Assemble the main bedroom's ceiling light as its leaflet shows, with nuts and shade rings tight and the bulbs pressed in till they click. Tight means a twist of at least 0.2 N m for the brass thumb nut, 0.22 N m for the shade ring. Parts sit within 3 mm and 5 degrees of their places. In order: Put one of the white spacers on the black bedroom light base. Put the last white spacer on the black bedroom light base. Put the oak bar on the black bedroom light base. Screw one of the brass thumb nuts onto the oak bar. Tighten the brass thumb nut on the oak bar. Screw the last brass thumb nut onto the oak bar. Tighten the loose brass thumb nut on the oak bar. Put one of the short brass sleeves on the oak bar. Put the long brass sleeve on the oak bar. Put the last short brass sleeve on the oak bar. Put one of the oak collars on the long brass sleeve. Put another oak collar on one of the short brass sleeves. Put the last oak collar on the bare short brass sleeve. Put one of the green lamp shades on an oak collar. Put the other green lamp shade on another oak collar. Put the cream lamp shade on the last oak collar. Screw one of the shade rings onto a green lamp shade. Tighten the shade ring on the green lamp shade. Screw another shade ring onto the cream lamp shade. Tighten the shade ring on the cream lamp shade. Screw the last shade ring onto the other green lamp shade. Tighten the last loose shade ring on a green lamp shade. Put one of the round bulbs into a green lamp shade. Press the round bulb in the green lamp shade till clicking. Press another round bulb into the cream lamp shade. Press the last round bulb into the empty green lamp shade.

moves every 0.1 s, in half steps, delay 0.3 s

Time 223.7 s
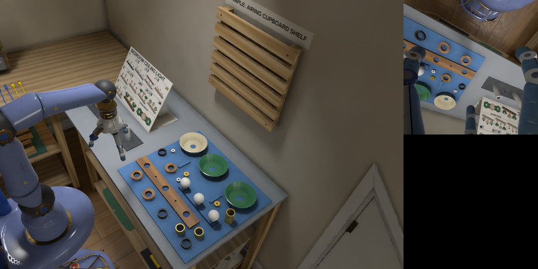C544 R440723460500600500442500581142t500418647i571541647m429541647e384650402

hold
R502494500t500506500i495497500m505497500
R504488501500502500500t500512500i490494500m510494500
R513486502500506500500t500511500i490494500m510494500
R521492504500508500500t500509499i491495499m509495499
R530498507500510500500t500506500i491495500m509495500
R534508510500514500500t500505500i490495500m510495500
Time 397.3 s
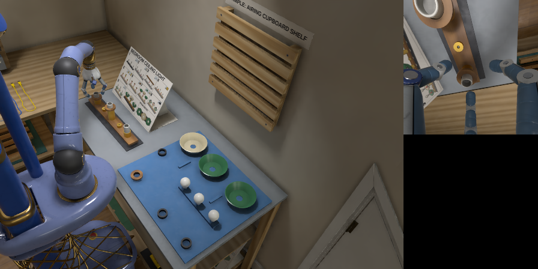C544 R388760585501600500401500510066t500459647i536520647m464521647e392673506

R554512380498512500500
R562518386496512501500
R571524391496512501500
R576528396498510498500
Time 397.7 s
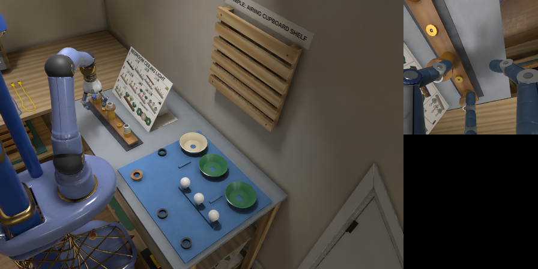C544 R396759559501600501402501518066t500459647i536520647m464521647e396659486

R581532401498510498500
R582536407498512498500
R581542413498512498500
R573546423498510500500
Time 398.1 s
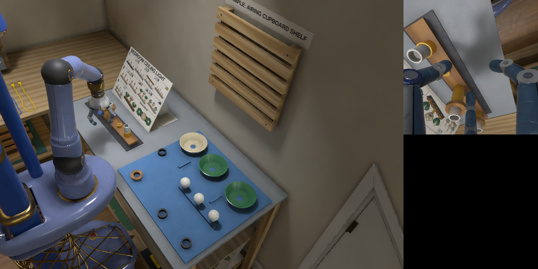C544 R410764536500600500403500526066t500459647i536520647m464521647e400653470

R554546441498508500500
R536546463498506498500
R519534480
R509516492
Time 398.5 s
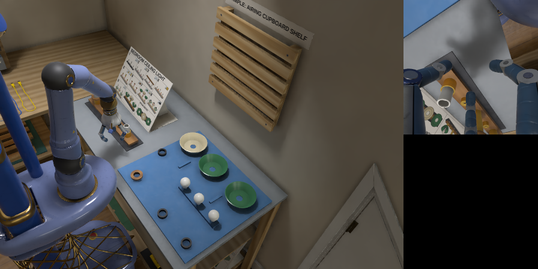C544 R426772518499600500406499533066t500459647i536520647m464520647e404652464

hold
R500500498
hold
B500497500
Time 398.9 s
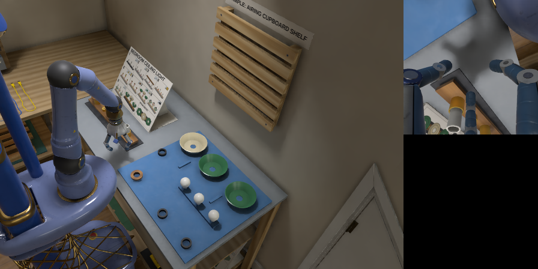C544 R431779512500600499407500536066t500459647i536520647m464520647e406653468

B501488500
B501476500
B501464500
B501455500
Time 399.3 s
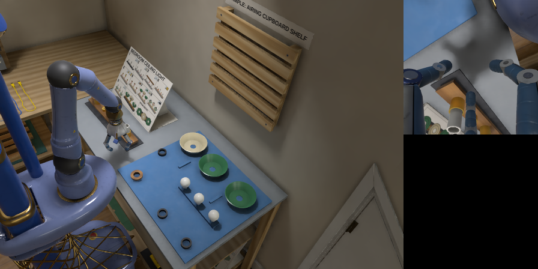C544 R431779512500600499407500536066t500459647i536520647m464520647e406653468

B501449501
B501446501
B502449500
B502455500
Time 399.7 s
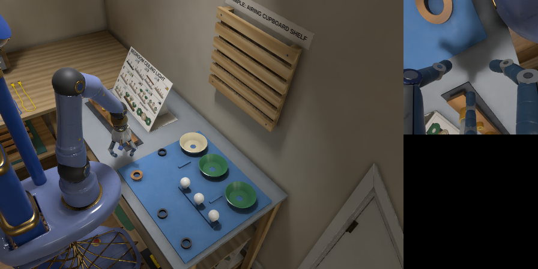C544 R439779501500600499407501536066t500459647i536520647m464520647e414653457

B501464500
B500476500
hold
hold
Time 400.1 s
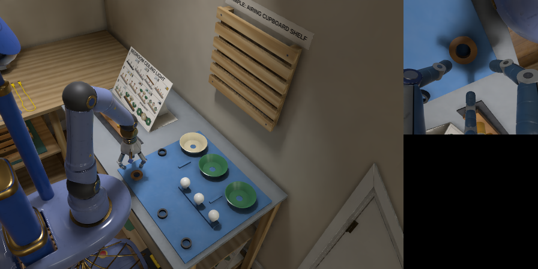C544 R452779484500600499407500536066t500459647i536520647m464520647e427653440

hold
hold
hold
hold
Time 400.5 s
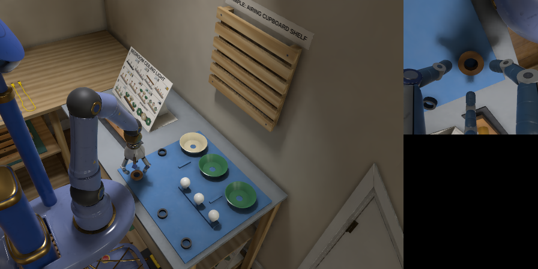C544 R456779479500600499407500536066t500459647i536520647m464520647e431653435

R500514500
R500528500
R500544502
R500550500t500503500i497499500m502499500
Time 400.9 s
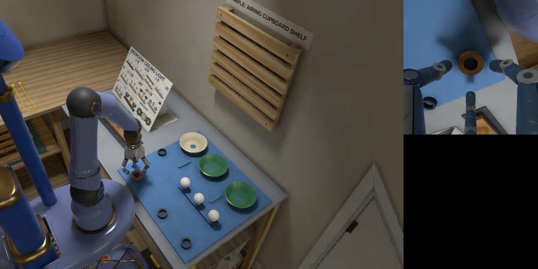C544 R455779479500600499407500536066t500459647i536520647m464520647e431653435

R500544500t500505500i496498500m504498500
R500532500t500505500i496498500
R500516498t500505500i496497500m504497500
Rt500505500i496497500m504497500
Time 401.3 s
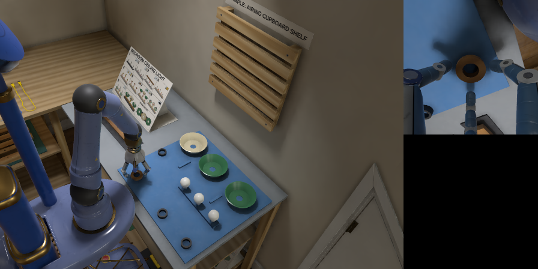C544 R455786479500600499407500536066t500459647i536520647m464520647e433655443

Rt500505500i496497500m504497500
Rt500501500i499500500m501500500
Rt500506498i492495497m509495497
Rt500513496i484491494m516491494
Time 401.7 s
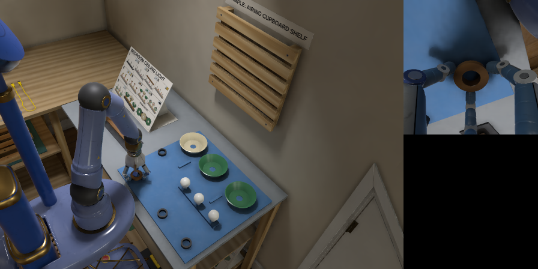C544 R455792479500600499407500536055t500465647i531518647m469518647e435657448

R498496502t500517494i478488491m522488491
R497482507
R496466513500498500500
R490450532500496500500i480488492
R483440552500494500500
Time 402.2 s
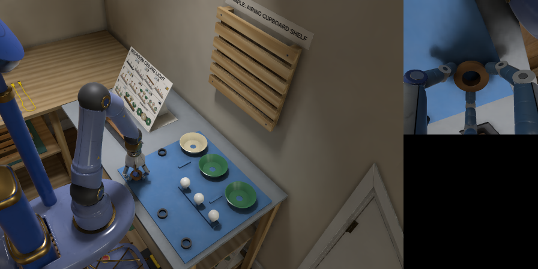C544 R455792479500600499407500536050t500468646i529517646m471517646e435657447

R474432576500494500500
R469430593500494500500
R467436604500494500500
R464442609500492500500
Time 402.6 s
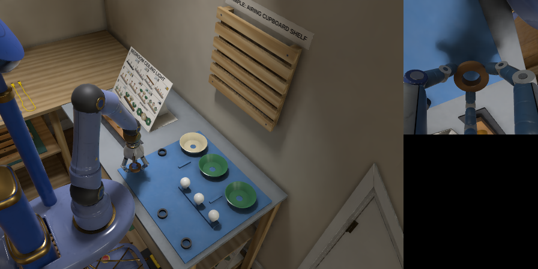C544 R453782486500600499406501533050t500468646i529517646m471517646e431655442

R462450611500492502500
R461454615500494502500e487524559
R461464615500494502500e484530566
R462476609502492500500
